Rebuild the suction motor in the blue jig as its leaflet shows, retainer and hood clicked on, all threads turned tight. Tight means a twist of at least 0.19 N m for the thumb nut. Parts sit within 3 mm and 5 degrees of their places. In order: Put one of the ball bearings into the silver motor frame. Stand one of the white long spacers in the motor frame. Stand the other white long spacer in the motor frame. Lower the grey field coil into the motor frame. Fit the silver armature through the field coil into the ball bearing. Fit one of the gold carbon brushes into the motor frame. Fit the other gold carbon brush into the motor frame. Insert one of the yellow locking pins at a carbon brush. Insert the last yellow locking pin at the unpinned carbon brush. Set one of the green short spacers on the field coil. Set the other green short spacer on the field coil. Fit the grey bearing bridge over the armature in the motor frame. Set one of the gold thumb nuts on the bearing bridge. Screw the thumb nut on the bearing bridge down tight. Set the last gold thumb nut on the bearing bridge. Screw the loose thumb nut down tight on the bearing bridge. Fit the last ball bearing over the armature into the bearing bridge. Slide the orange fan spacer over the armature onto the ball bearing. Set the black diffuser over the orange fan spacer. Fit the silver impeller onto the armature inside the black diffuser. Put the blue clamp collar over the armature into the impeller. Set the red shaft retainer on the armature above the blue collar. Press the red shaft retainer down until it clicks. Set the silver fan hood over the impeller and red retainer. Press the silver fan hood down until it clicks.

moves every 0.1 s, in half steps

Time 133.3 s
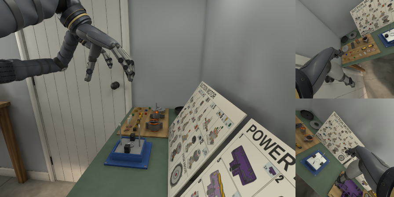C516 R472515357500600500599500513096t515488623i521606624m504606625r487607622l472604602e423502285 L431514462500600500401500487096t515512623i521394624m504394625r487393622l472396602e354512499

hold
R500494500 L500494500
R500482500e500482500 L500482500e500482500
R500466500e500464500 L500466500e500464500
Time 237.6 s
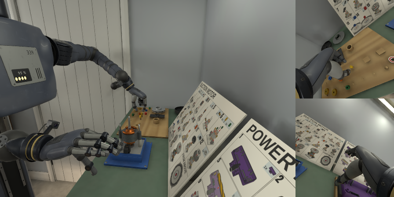C516 R472563331577564502564424489096t515488623i521606624m504606625r487607622l472604602e345568306 L486578460500600500401500513013t515473625i515433625m506457574r490459566l479461559e405496510

L501514498499500502500t500499500
L501528498t500493499i500506499m500500499r500500499
L501532498t500499500i500502500m500499500r500501500
L501526498t500492498i501507498m500500499r500500499l500500499
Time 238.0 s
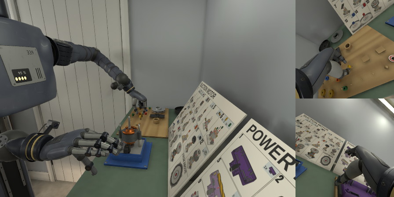C516 R472563331577564502564424489096t515488623i521606624m504606625r487607622l472604602e345568306 L486583459500600500401500513009t515470624i515436625m506456574r490460566l479461559e408497510

L500524500t500502500i500499500m500500501r500500501l501500500
L500522500
L500514500l500500501
L500504500
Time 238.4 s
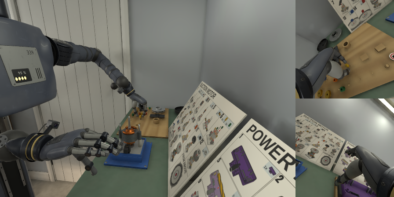C516 R472563331577564502564424489096t515488623i521606624m504606625r487607622l472604602e345568306 L486587459500600500401500513010t515471624i516435625m506457574r490460566l479461560e410498510

hold
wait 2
L500500500502502501500t500496500i500502500
Lt500495500i500503500
L500500500500502500500
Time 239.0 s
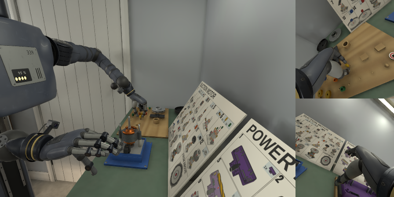C516 R472563331577564502564424489096t515488623i521606624m504606625r487607622l472604602e345568306 L486587459499600500401499514007t515469624i516437625m506457574r490460567l478461560e410498510

Lt500496500i500503500
L500500500t500497500i500503500
L500500500500502500500t500497500i500503500
Lt499497500i500504500
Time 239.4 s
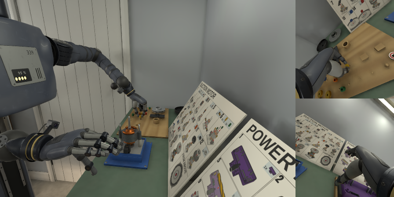C516 R472563331577564502564424489096t515488623i521606624m504606625r487607622l472604602e345568306 L486587459499600500401499515001t515465624i516440625m506457574r490460567l478461560e410498510

Lt499496500
Lt500499500i500501500r500500499
L500500500500502500500t501495498i501505498m500500498r500500497l501499498
Lm500500497l501500497
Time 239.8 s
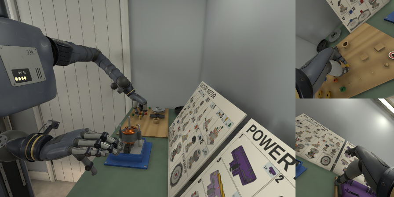C516 R472563331577564502564424489096t515488623i521606624m504606625r487607622l472604602e345568306 L486586459499600500401499516000t515464624i516441625m506457574r490460565l479461560e410498510

L500498500t501493498i501507498m500500497r500500497l501500497
L500482500500498500500m500500497r500500497l500500497
L499466494500494500500t501493498m500500497r500500497
L498460473m500500497r500500497l500500498
